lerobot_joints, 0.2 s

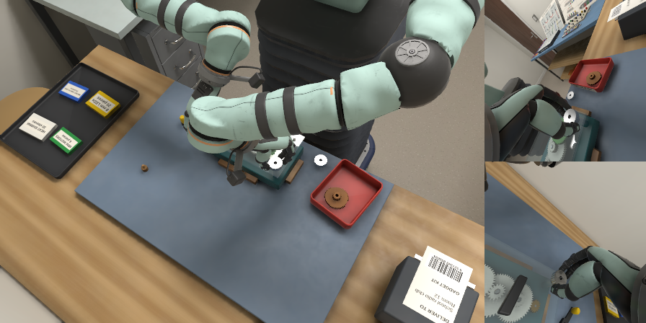R joints 65 37 -78 115 72 -120 149, 430 -80 920, 0 0 -100, 95 -31 0, 22, tips 13 21 105, 18 57 105, 3 55 105. L joints 79 23 -83 67 152 -137 -100, 430 88 920, 0 0 -100, 84 -54 0, 23, tips 13 -21 105, 18 -58 105, 4 -56 105. Torso joints 313. Base. Camera 734 285 1558, -37 -34 -86, -55 83 -10
{"right_j1.pos": 64.8, "right_j2.pos": 37.4, "right_j3.pos": -78.0, "right_j4.pos": 115.3, "right_j5.pos": 71.8, "right_j6.pos": -120.0, "right_j7.pos": 149.2, "right_grip.pos": 28, "right_thumb_x.pos": 13.1, "right_thumb_y.pos": 21.1, "right_thumb_z.pos": 104.6, "right_index_x.pos": 18.2, "right_index_y.pos": 57.4, "right_index_z.pos": 105.3, "right_middle_x.pos": 3.2, "right_middle_y.pos": 54.6, "right_middle_z.pos": 104.6, "left_j1.pos": 79.1, "left_j2.pos": 22.6, "left_j3.pos": -82.8, "left_j4.pos": 67.5, "left_j5.pos": 152.1, "left_j6.pos": -137.2, "left_j7.pos": -99.6, "left_grip.pos": 29, "left_thumb_x.pos": 13.4, "left_thumb_y.pos": -21.2, "left_thumb_z.pos": 104.7, "left_index_x.pos": 17.9, "left_index_y.pos": -57.8, "left_index_z.pos": 105.5, "left_middle_x.pos": 3.6, "left_middle_y.pos": -56.0, "left_middle_z.pos": 105.1, "t1.pos": 312.7, "forward.pos": 0.0, "left.pos": 0.0, "turn_left.pos": 0.0}

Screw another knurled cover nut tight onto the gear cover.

{"right_j1.pos": 63.2, "right_j2.pos": 44.3, "right_j3.pos": -77.9, "right_j4.pos": 119.2, "right_j5.pos": 58.3, "right_j6.pos": -97.3, "right_j7.pos": 119.2, "right_grip.pos": 31, "right_thumb_x.pos": 13.1, "right_thumb_y.pos": 20.5, "right_thumb_z.pos": 104.5, "right_index_x.pos": 18.1, "right_index_y.pos": 59.4, "right_index_z.pos": 105.3, "right_middle_x.pos": 3.2, "right_middle_y.pos": 56.6, "right_middle_z.pos": 104.7, "left_j1.pos": 77.7, "left_j2.pos": 25.9, "left_j3.pos": -81.2, "left_j4.pos": 65.9, "left_j5.pos": 153.9, "left_j6.pos": -127.5, "left_j7.pos": -90.4, "left_grip.pos": 31, "left_thumb_x.pos": 13.4, "left_thumb_y.pos": -21.0, "left_thumb_z.pos": 104.6, "left_index_x.pos": 17.9, "left_index_y.pos": -59.1, "left_index_z.pos": 105.5, "left_middle_x.pos": 3.6, "left_middle_y.pos": -58.0, "left_middle_z.pos": 105.0, "t1.pos": 312.6, "forward.pos": 0.0, "left.pos": 0.1, "turn_left.pos": 0.0}
